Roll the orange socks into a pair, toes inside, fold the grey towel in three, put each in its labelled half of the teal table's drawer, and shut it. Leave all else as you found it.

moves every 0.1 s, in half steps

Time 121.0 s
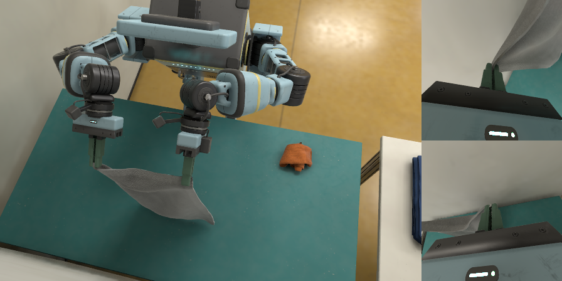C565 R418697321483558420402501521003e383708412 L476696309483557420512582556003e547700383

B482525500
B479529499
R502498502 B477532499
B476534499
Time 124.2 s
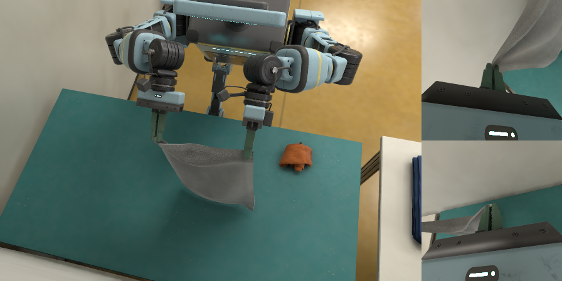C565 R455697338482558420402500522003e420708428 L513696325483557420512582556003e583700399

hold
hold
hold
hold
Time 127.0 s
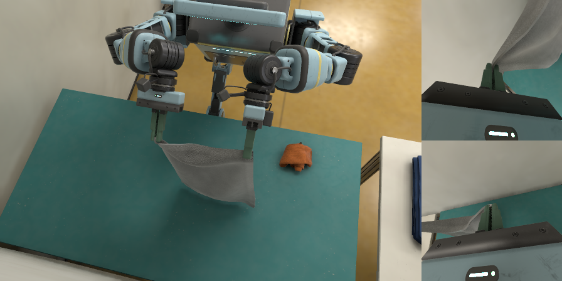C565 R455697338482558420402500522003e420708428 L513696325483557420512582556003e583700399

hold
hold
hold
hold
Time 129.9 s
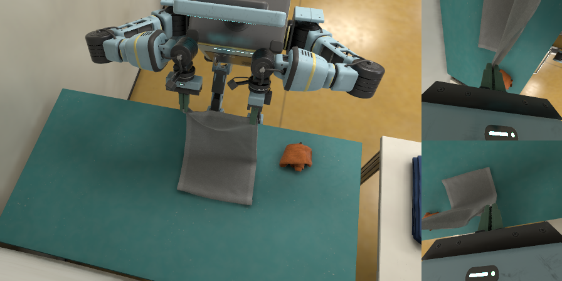C565 R465752393491590458402500521003e397719439 L523752380491590458519543588003e604714396

R512594557533500493500e492540490 L515594558533500493500
R512594557533500493500 L515594558533500493500
R511584553529500494500 L512586555531500493500
R507554533520502496500 L508554535520500496500
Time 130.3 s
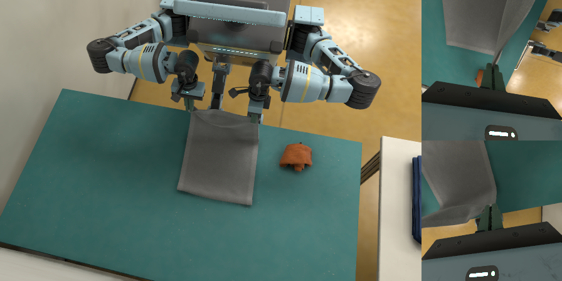C565 R468774406496598482402500521003e396728436 L526774394496598482521519596003e604723392

R503518512 L503518514
hold
hold
hold
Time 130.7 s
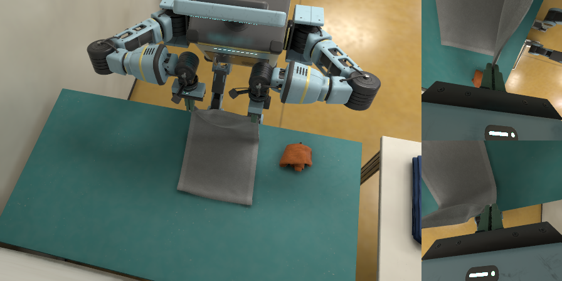C565 R468774407496599483402500522003e396729436 L526775394496598483521518596003e604724392

hold
L498498498
R500500498 L498498498502500500500
L500500498
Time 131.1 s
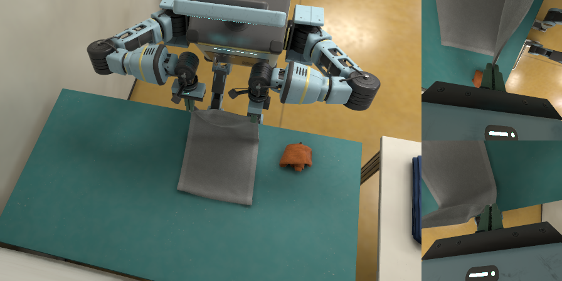C565 R468774406496598483402500522003e396729436 L526774394496598483521517596003e604724392

hold
hold
hold
R504532491514498497500 L517532492516500497500
R510562479525498495500 L534564485531500493500
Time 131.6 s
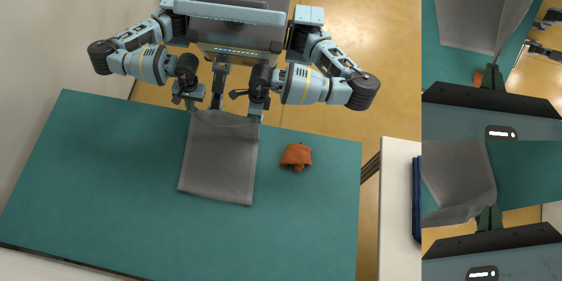C565 R468777406497599486402500521003e396731435 L527777394497599487521513597003e605727392

R508576463523498495500 L533576474539498492500
R502570453516500497500 L521572473537498492500e504544491
R493570448507500496500e511538485 L506568472535500492500
R490568445502500498500e512530487 L498566470535500492500
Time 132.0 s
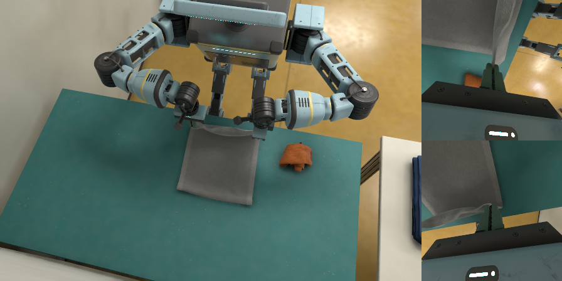C565 R469791398500600500402500521003e399741431 L532791389502599512520488597003e607738390

R489570447 L495568466537500492500
R490570453500500500500 L495568466537500492500
R492568463 L494564471535500492500
R494564473 L493562475531500493500
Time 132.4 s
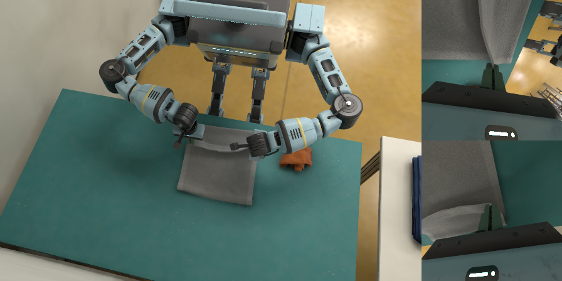C565 R467808387500600500402500520003e401748428 L531807381508591541518458589003e597749386

R496560480 L494558481527500494500
R495552487500502500513 L497550486523500495510
R492530491 L498528490514500497507
R487510499500500500525 L499508494504500499509
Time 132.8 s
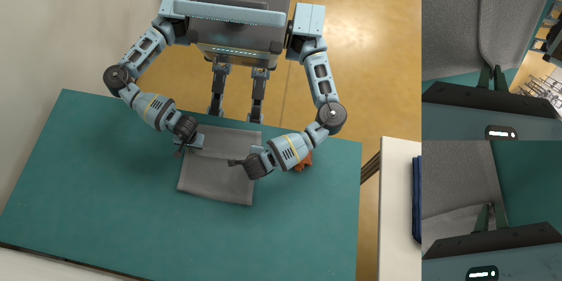C565 R465818384500600501402500521016e402754428 L530817378511582556517442580010e589757385

R484498501 L499498496
R484494501498498500500 L498494492
R487474488500486500500e495482503 L493478469492500502500
R490454473500470500500e503468495 L488460445482500504500
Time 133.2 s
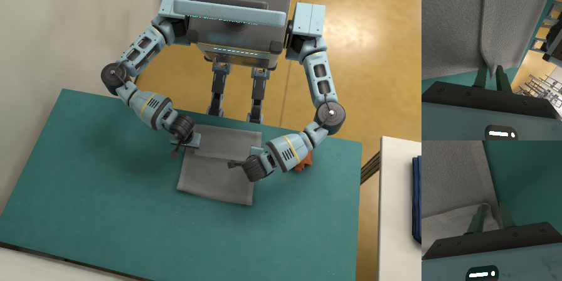C565 R462816383500600500401500516033e400753429 L530815375511583555517444581020e588756385

R490450465500458498500 L487456437477500505500e482458494
R490460461500450498500 L489466439474500504507
R490468455500444500500 L487472441473500506500
R492478453500438500500 L488480443471500506504
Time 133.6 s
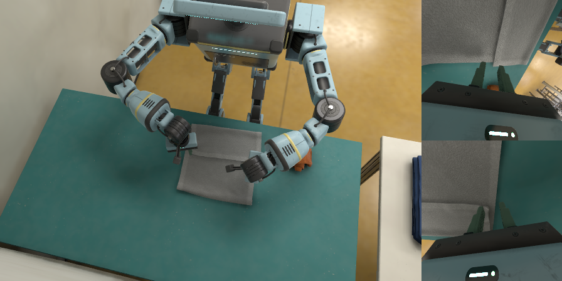C565 R460807374500600500402500481033e403748427 L527807362508592539519460590027e585748384

R491484449500434500500 L488486443469500507500
R488490445500432498500 L487490441471500506500
R489496439500432498500e532494479 L487496437473500506500
R488504435500432500500 L488502433475500505500e483490497
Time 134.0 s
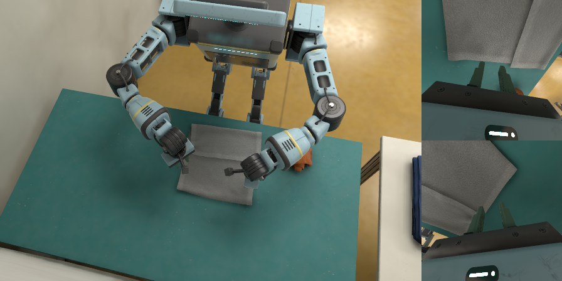C565 R458805363501600501423501437033e409747423 L524805349504598518520481596032e584746384

R489510429498432500500 L488510427478500505500e473496498
R488514425498434498500 L487512423480500504500e460502496
R488520425498436498500 L486520427484500503500
R490520426498440498500 L487520429486500503500
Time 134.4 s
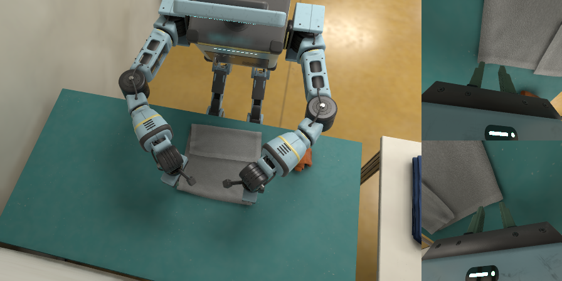C565 R455807347500600501461501408033e421748416 L522807333501600504520496598032e577746384

R493518448498456500500 L491518451490500502500
R497506476498480500500 L495508477
hold
R500500500
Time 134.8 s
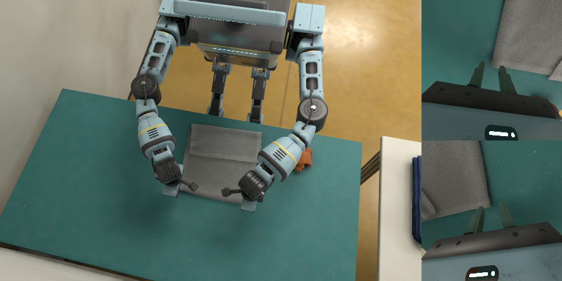C565 R454809340500600500480500402033e430750413 L520809326500600500521500598032e571748384

hold
hold
hold
R500500502
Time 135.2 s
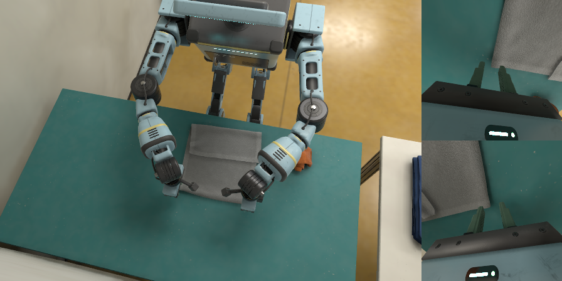C565 R454809340500600500480500402033e430750413 L520809326500600500520500598032e571748384

hold
hold
R500502500 L502502500
R505512515 L501512516
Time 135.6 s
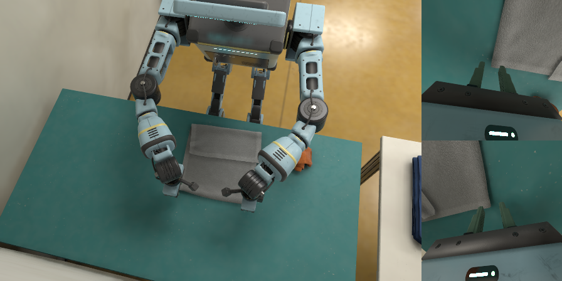C565 R454810340500600500480500402033e429750414 L520810326500600500520500598032e572748384

R511528543 L503528542
R515538562 L504540558
R519542568 L505542562
R515540550 L502540547
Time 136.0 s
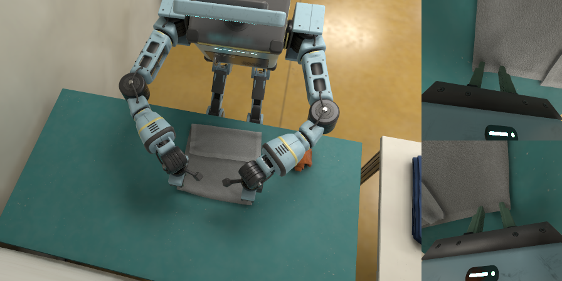C565 R458818353500600500480500402033e418754418 L521818338500600500520500598032e581751384

R507538523 L501536522
R500528502 L501528504
R500520500502500502492 L500524502502500500493
R500516502 L501518504
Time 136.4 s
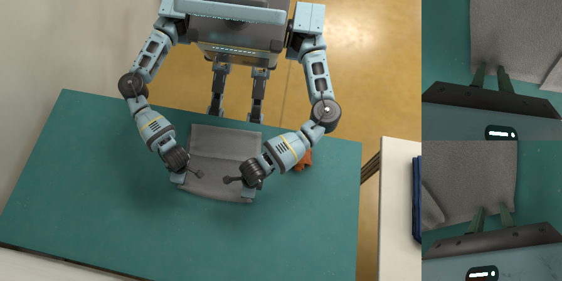C565 R458820354500600498480498402026e416756419 L521819340499600498520503598026e583752384

R501512506504500501490 L503514505505500497490
R502512510504500499490 L504512509
R500510510504500499490 L504510511504500499492
R500508510504500499493 L504508511
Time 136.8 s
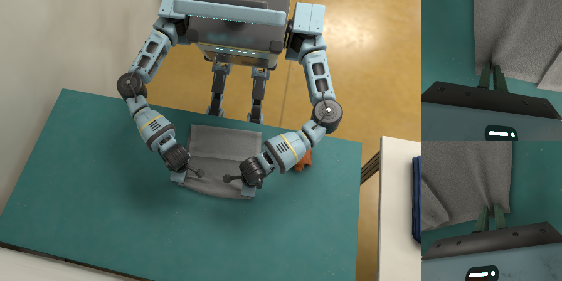C565 R459820356500600499479499402010e415756420 L521819341499600499520501598009e584752384

R500508510504500501493 L504508509504500499495
R502508510504500501495 L504508509
R502508510 L504508507
R502508508502498500500 L503508505
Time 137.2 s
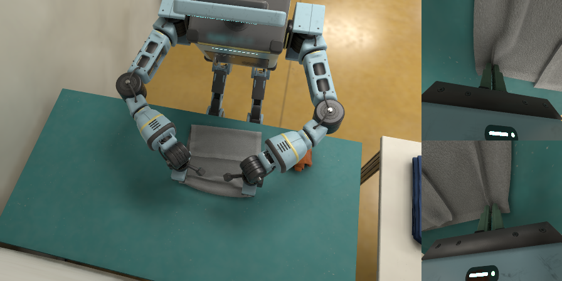C565 R459820357500600499479499402005e414756420 L522819343499600499520501598005e586752384

hold
R498508502502500500490 L500508502
hold
hold
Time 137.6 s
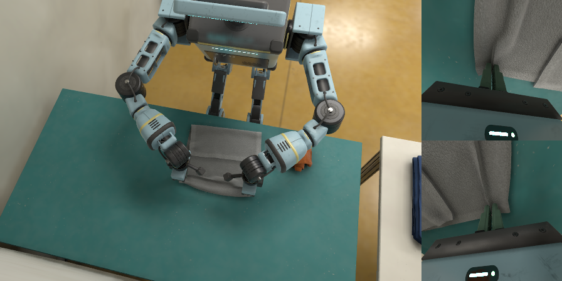C565 R459820358500600499480499402004e414756420 L522819343499600499520501598005e586752384

R498496502 L503498503
R499480506 L503482505502502498500
R501470512 L506472509
R502468518502500500500 L506472517
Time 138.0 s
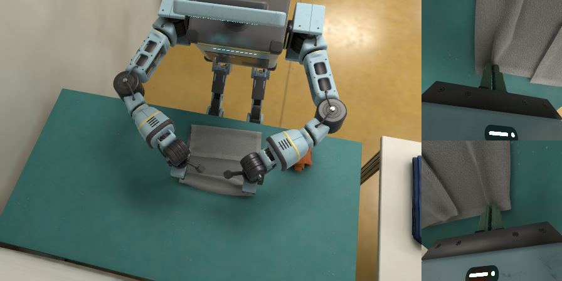C565 R459817359500600500480500402004e412755421 L523816344500600500521500598005e587751384

R503478524 L507482525
R504490528 L506490527
R504500530 L508500529
R505508532 L509508531
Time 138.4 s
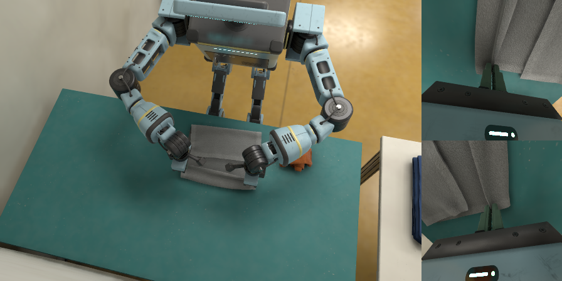C565 R460814366500600500480500402004e409754423 L524814351500600500521500598005e592749385

R506514529 L507514531
R506518527 L506518527
R504514520502500502500 L504514520
R502508510
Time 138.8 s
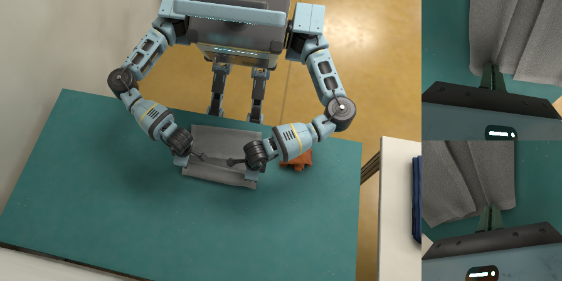C565 R461817370500600501480501402004e406755425 L525816356500600500521500598005e595751386

L502504502
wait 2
L500500500
hold
R500486498 L500494500
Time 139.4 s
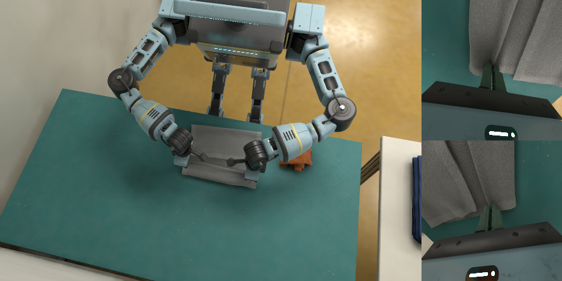C565 R461817371500600501480501402004e407755425 L525817356500600500521500598005e595751386

R499462494e502474498 L500484498e500484498
R501448496 L500478500
R503452503 L500478502
R505466515 L501486504
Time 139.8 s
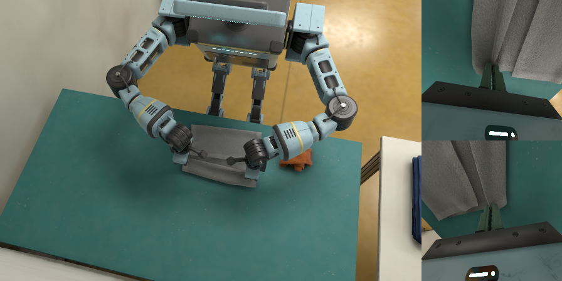C565 R462808370500600501480501402004e406750424 L525813356500600500521500598005e595748386

R507482523 L499492506
R509498533 L500500508
R508512539 L500506510
R509522541 L501512512502500500500
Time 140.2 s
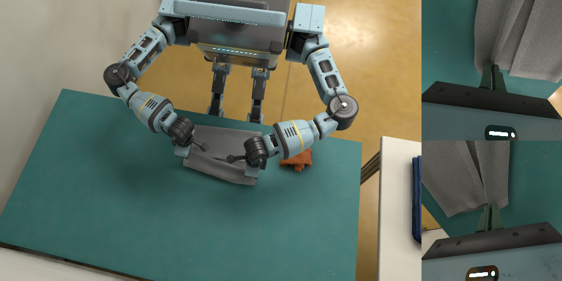C565 R463807377500600501479501402004e404750426 L525812357500600500521500598005e596748386

R511528541 L501514512
R510532537 L502516510
R509534533 L502516510
R505528525 L502512508
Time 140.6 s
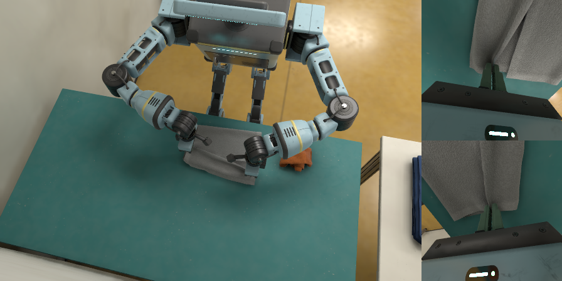C565 R466813385500600501480501402004e401754428 L525816360500600501521499598005e597750386

R503516512 L501506504
R500504502e498492500
Re502492498
hold
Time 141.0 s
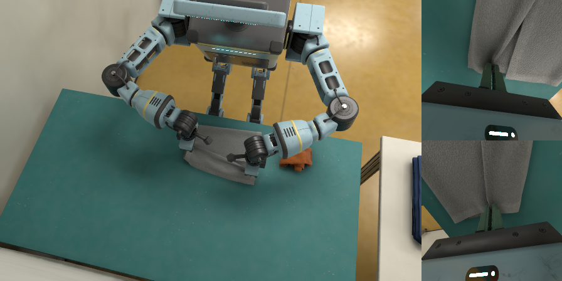C565 R466815386500600501480501402004e401754428 L526816360500600501521499598005e597750386

hold
R497476488490500502500 L500498498
R495454477480500504500 L499494496
R493444469475500507500 L499490494
